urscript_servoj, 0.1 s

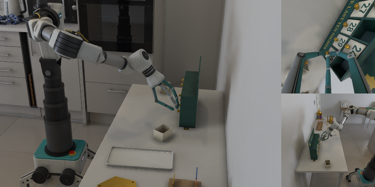R joints 99 56 -124 109 41 -49 83, 714 -308 92, 61 -5 -79, 79 -6 61, 15, tips 0 -19 200, 10 6 200, -10 6 200. Torso joints 354. Base. Camera 695 -1852 879, -9 90 -42, 100 10 0
servoj([1.7314, 0.9788, -2.1611, 1.8976, 0.7166, -0.8572, 1.4431])
rq_move(233)
set_thumb([0.000, -0.019, 0.200])
set_index([0.010, 0.006, 0.200])
set_middle([-0.010, 0.006, 0.200])
set_torso([0.354])
set_base([0.000, 0.000, 0.0000])

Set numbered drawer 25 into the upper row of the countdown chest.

servoj([1.7608, 0.9926, -2.1452, 1.9577, 0.8712, -0.8245, 1.2305])
rq_move(232)
set_thumb([0.000, -0.014, 0.200])
set_index([0.012, 0.007, 0.200])
set_middle([-0.012, 0.007, 0.200])
set_torso([0.355])
